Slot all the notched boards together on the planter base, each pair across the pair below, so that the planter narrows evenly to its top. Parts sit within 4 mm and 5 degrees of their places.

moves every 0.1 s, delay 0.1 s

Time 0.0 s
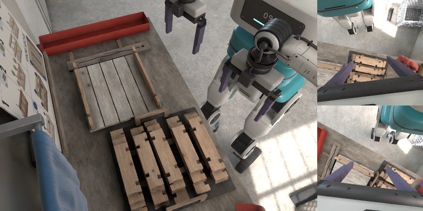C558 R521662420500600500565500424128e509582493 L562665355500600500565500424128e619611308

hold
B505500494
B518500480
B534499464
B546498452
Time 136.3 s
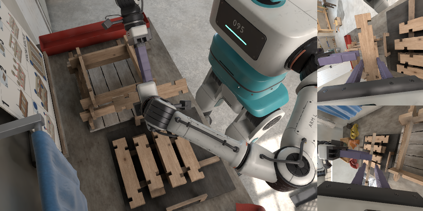C558 R492667377523571433477571567034e483613497 L486675368478571567523570433049e570635293

hold
R502506495
R504511490
R506514486500500499500
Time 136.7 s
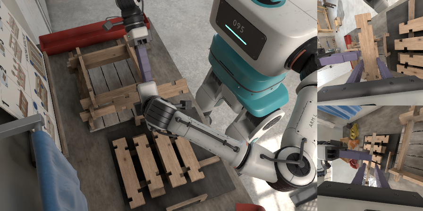C558 R492669376523571433477571567034e482613496 L486675368478571567523570433049e570635293

R506515485500501499500
R505513487
R503509491500501500466
R502505495
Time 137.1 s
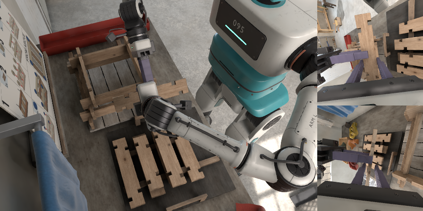C558 R495675370523571433478571567034e480613490 L486675368478571567523570433049e570635293

hold
hold
hold
R499500501500500500500
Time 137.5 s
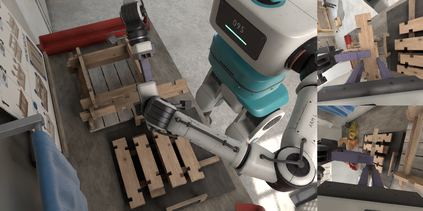C558 R495676369523570433478571567011e479613488 L486675368478571567523570433049e570636293

L500500499500499500523
hold
hold
hold
hold
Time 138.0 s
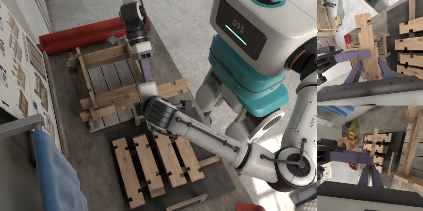C558 R495676369523571433478571567011e479613488 L486675368477571567524570433072e570636293

hold
L501499500
L502494495
R500500501 L503490489500501500490
R496500506502500501500 L504489483498505500500
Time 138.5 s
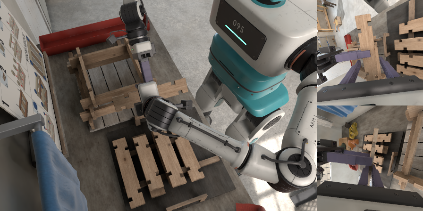C558 R495676369523571433478571567011e479613488 L486674367477571567524570433072e570635293

R490500513506499502500 L503492479495510499500
R484499520509499503500 L499503480492517498500
R480498525511499504500 L495516482489522498500
R476498531513500505500 L494522483487525499500
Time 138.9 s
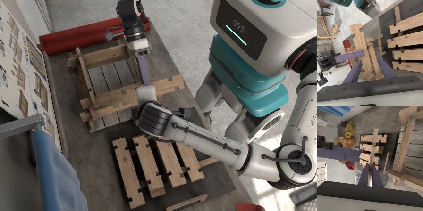C558 R491676375522576439475565572011e480612490 L487672359488575565514566426062e567633295

R473498536515499505500e506486504 L493522482486526501500e466490531
R471498538516499506500 L492521481486526502500e470489532
R471497539517499506500 L491521481486525503500
R471498539516499506500 L491522481486525504500
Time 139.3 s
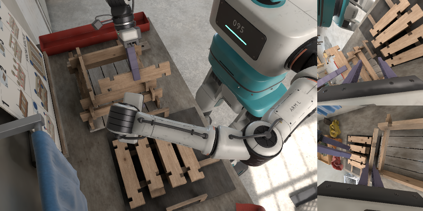C558 R480674389516588456470547583011e483607493 L484681351509586550483551416062e552629308

R470499539515499505500 L490522480487526506500
R470499539514500505500 L489521480488526507500
R470499539513499505500 L488521480488525508500
R470500538511499505500e503496503 L488520480489525509500
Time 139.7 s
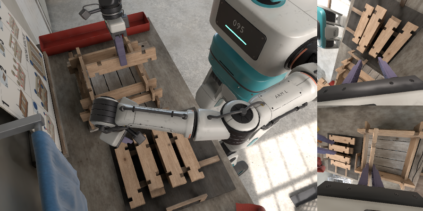C558 R467674406509597477467525591011e484605493 L480690343517594528447533422062e544629320

R471501537510499504500e503496504 L487520481490525510500
R473501536509499504500 L486520482491525511500
R475501533508500503500 L486520482492525511500
R479501528507500503500 L488521485494521510500
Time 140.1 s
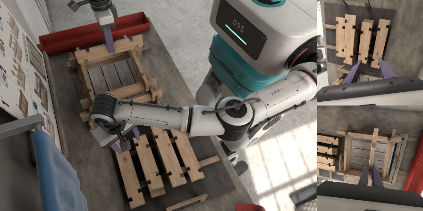C558 R453674425503600493464508593011e486604496 L474700333508599506415510448062e543631320

R483501521506499502500 L490523489496516508500e505506491
R489504513 L495521493498509504500
R495507506502500501500 L498517498500503502500
R498505502 L499510500
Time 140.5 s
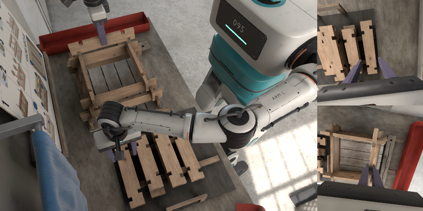C558 R447675433501600500463501593011e485605497 L471709329500600500406500466062e545634318

hold
L500499500
hold
hold
hold
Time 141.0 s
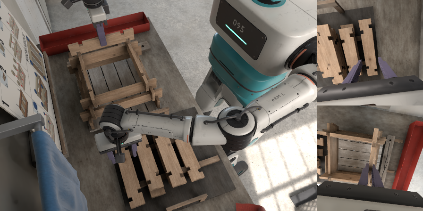C558 R446676433500600500464500593011e485605497 L470710329499600501406500466062e545635318

hold
R501502500 L500505500499501499500
R501505500 L500511500
R501509501 L500515500
R500511500 L500516500
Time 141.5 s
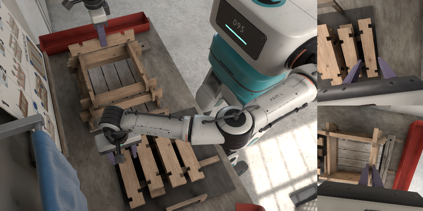C558 R447677433500600500464500593011e485605497 L470713329500600500406500467062e544636319

R500512500 L500516500
R500512500 L500516500
R500511500 L500514500
R500510500 L500510500
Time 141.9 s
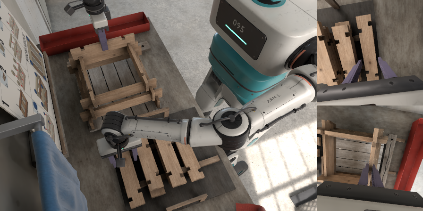C558 R447683433500600500464500593011e484607497 L470721329500600500406500467062e544640320

hold
L500502500
R500500500
hold
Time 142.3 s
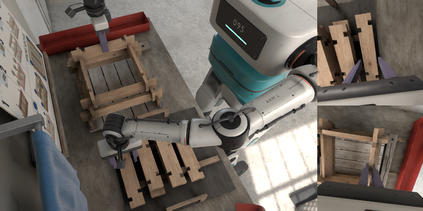C558 R447685433500600500464500593011e484608497 L470722329500600500406500467062e544641321

R500500500500500500523 L500500501500500500460
L500500501500500500460
L500500500500500500460
hold
hold
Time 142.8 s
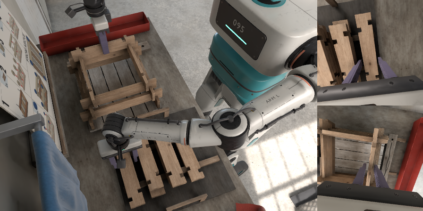C558 R447685433500600500464500593034e484608497 L470722329500600500406500467062e544641321

L500500500500500500460
L500498500500500500490
R500494500 L500489500500500500490
R500486500 L500477500500500500490
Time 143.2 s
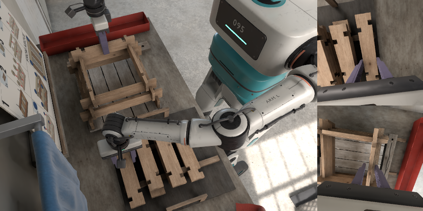C558 R447685433500600500464500593034e484608497 L470722329500600500406500467049e544641321

R500478500e504489499 L501465500
R502475498499500500500 L501457502501498499500e499476497
R507474491497500499500 L506460509502489495500e495477505
R514477483494500497500 L510468516504481491500
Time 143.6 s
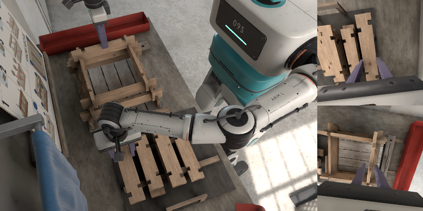C558 R447675432500600499464501593034e486604497 L471706330501600501407501463049e544634318

R521485474490501496500 L512475521506477489500
R527492468488501495500 L513479521507475489500
R529495465486501494500 L512481522508474490500
R530495464486500494500 L511481523509474491500
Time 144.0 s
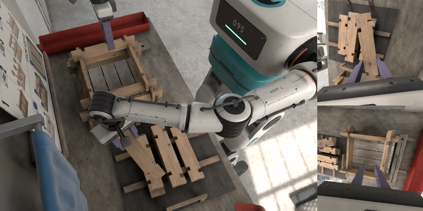C558 R457669420506598484465517592034e487604498 L476695339514598513427519434049e541629323

R529494464486500495500 L511480523511475492500
R529494464486501495500e501503504 L510480523511475493500
R529494464486501494500e500503502 L509480523512474493500e513499478
R529494465486501494500e499504501 L509480523513474494500
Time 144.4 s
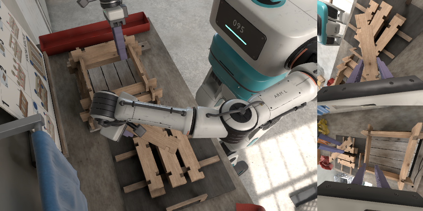C558 R470666404513592464468538587034e487606499 L481687349516593534460538416049e544629319

R529493465486501495500 L508480522513474496500
R528493465486501495500 L507480523513475498500
R527493467487500495500 L507479523514475499500
R524494471488500496500 L506479522514475500500
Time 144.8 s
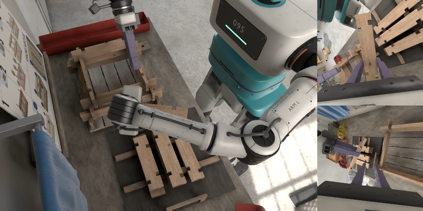C558 R482664389519582446473557577034e486608499 L484678359503584555495555416049e553630307

R520495476490501497500 L504481519512477501500e531504474
R516496481491501497500 L503483516511480502500
R512497486493500498500 L502488511508486502500
R507498491496500498500 L502493507505491501500
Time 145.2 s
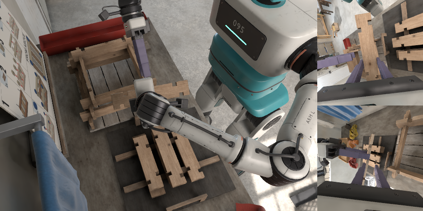C558 R490662379522573435476569569034e484610498 L486670367481573566520568430049e566633295

R504499495 L500496504
L500499501501499500500
L500500500
hold
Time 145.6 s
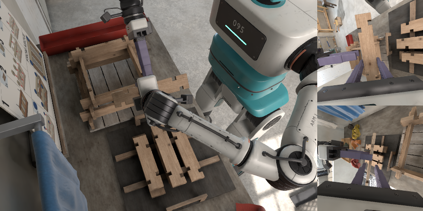C558 R492661377523571433477571567034e484610497 L486669368477571567523570433049e569633293

R500501500
R501506495
R503511490e496497491
R504514487499500500500e495497487
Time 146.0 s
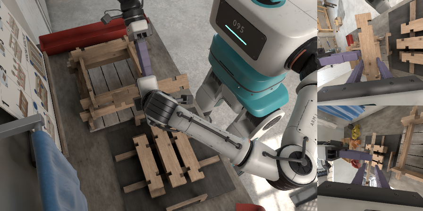C558 R493664375523571433477571567034e483610495 L486669368477571567523570433049e569633293

R505515486
R504514488
R503509491500500500466
R501504496
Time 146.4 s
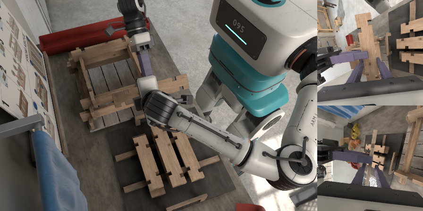C558 R494669370523570433477571566034e481609489 L486669368477571567523570433049e569633293

R501502499
hold
hold
hold
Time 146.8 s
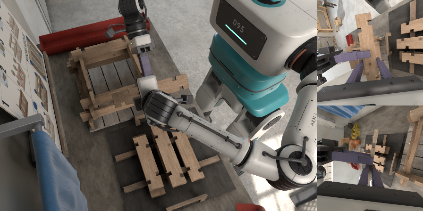C558 R494669369523570433477571566011e480609489 L486669368477571567523570433049e569633293

L500499499500500500523
hold
hold
hold
hold
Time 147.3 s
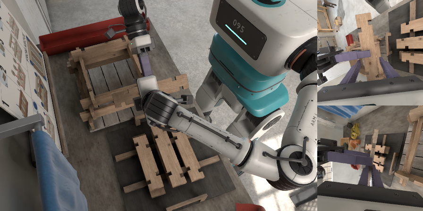C558 R494670370523570433477571567011e481610489 L486669368477571567523570433072e569633293

hold
L500499500
L502495496
R499499500 L504490490500501500490
R497499502502500501500 L508489484498504500500
R494499504505500502500 L510493481495509499500
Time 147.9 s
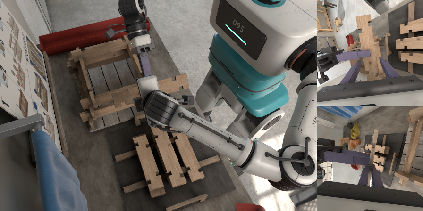C558 R494669370523571433477571567011e481609489 L487666365478571567522570432072e571632292

R491499506508500503500 L512506484492517498500
R488499508510500504500 L513518489489523498500
R485499510513499504500 L513524491487525499500
R482498512514499505500 L513524489487525500500
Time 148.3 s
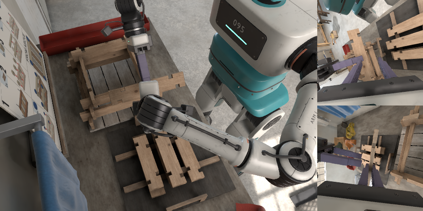C558 R491669372520578441474562574011e481606486 L492669359494578562507562422062e566631295

R482497512516499506500e500491491 L513524488487525501500e484494513
R481497513517499506500e504480478 L512524488487525502500
R479497514517499506500 L510523488487525504500
R477496515517499507500 L510523488488525505500
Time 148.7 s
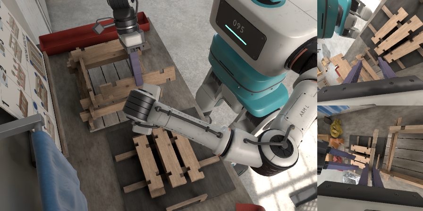C558 R483668378515591461469542585011e482599478 L497679354513589544475546415062e559629301

R475499517517500507500 L510523488489525506500
R471500518516499507500 L509523489489525507500
R471501518514499506500 L508523488490525508500
R473503517512499505500 L507522488491525509500e507500494
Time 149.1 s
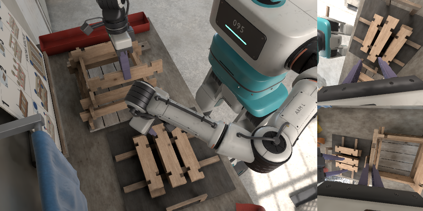C558 R472667385506599485465516592011e483593468 L501689349517596522440528425062e558630302

R480508512509499504500 L507522489492524510500
R488513507506500503500 L506521490493524510500
R495514503 L505520491494522509500
R498513501 L504518493496518508500
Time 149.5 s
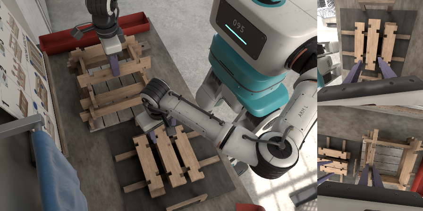C558 R463671390500600499463501593011e483593463 L504699344508600505413509451062e561631299

R500511500 L502517496498511505500
R501508500 L501516498499505502500
R500504500 L501509499
hold
